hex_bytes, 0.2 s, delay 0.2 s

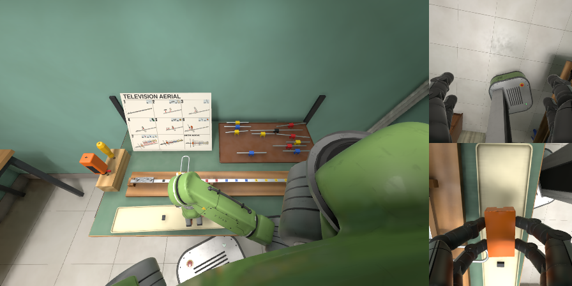R -74 679 154, 0 100 1, 9 1 -100, 34, tips 18 -25 146, 18 25 146, -18 26 146, -18 -25 146. L -484 630 -310, 0 100 0, -15 0 99, 126, tips 18 74 147, 18 -74 147, -18 -74 147, -18 74 147. Base. Head -25 55. Camera 764, 0 82 57, 100 0 0

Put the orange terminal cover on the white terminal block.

7B96787D97F880545BD7580080080080080E80580080C8098007EE80D800800800800800800000800800800800800800800800800800800800800800800800800
